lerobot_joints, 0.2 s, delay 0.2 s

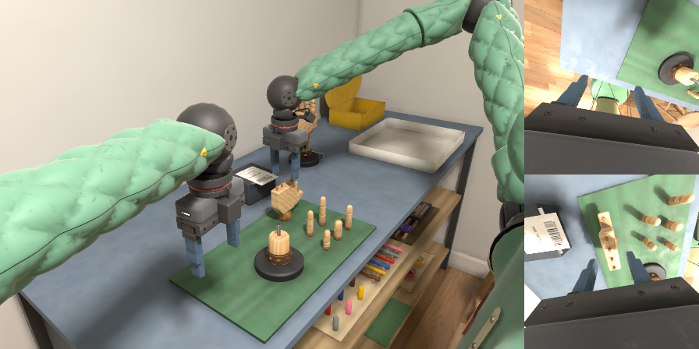R joints -26 135 28 119 -57 67 -40, 642 -314 155, 0 0 -100, -99 11 0, 52. L joints 124 44 -100 128 -63 87 -98, 533 102 206, 0 0 -100, 0 -100 0, 81. Torso joints 456. Camera 180 493 603, 50 -75 -44, -84 -54 -3
{"right_j1.pos": -26.4, "right_j2.pos": 134.8, "right_j3.pos": 28.2, "right_j4.pos": 119.3, "right_j5.pos": -57.0, "right_j6.pos": 67.0, "right_j7.pos": -39.7, "right_grip.pos": 48, "left_j1.pos": 123.8, "left_j2.pos": 44.0, "left_j3.pos": -99.5, "left_j4.pos": 128.4, "left_j5.pos": -62.8, "left_j6.pos": 86.7, "left_j7.pos": -98.4, "left_grip.pos": 74, "t1.pos": 455.6}

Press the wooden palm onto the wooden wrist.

{"right_j1.pos": -27.7, "right_j2.pos": 134.8, "right_j3.pos": 27.5, "right_j4.pos": 119.9, "right_j5.pos": -58.4, "right_j6.pos": 65.2, "right_j7.pos": -39.1, "right_grip.pos": 48, "left_j1.pos": 123.7, "left_j2.pos": 44.0, "left_j3.pos": -99.5, "left_j4.pos": 128.4, "left_j5.pos": -62.8, "left_j6.pos": 86.7, "left_j7.pos": -98.5, "left_grip.pos": 74, "t1.pos": 455.5}
